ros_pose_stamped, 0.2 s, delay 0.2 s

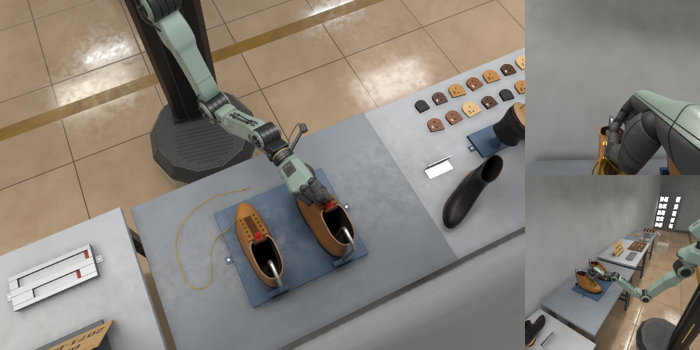R 763 352 187, 63 59 -51, 72 -20 67, 0, tips 22 48 128, 25 63 131, 8 54 75, -14 52 67. Camera 1082 100 1236, -38 8 -92, 23 97 -2
pose: {position: {x: 0.7633, y: 0.3524, z: 0.1874}, orientation: {x: 0.596, y: 0.631, z: 0.496, w: 0.034}}
gripper: {position: 0.0000}
thumb: {thumb_x: 0.0220, thumb_y: 0.0479, thumb_z: 0.1284}
index: {index_x: 0.0250, index_y: 0.0634, index_z: 0.1308}
middle: {middle_x: 0.0080, middle_y: 0.0543, middle_z: 0.0755}
ring: {ring_x: -0.0138, ring_y: 0.0522, ring_z: 0.0670}

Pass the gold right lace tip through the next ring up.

pose: {position: {x: 0.7619, y: 0.3519, z: 0.1829}, orientation: {x: 0.612, y: 0.648, z: 0.445, w: 0.083}}
gripper: {position: 0.0003}
thumb: {thumb_x: 0.0228, thumb_y: 0.0539, thumb_z: 0.1253}
index: {index_x: 0.0258, index_y: 0.0582, index_z: 0.1276}
middle: {middle_x: 0.0080, middle_y: 0.0535, middle_z: 0.0761}
ring: {ring_x: -0.0138, ring_y: 0.0523, ring_z: 0.0670}
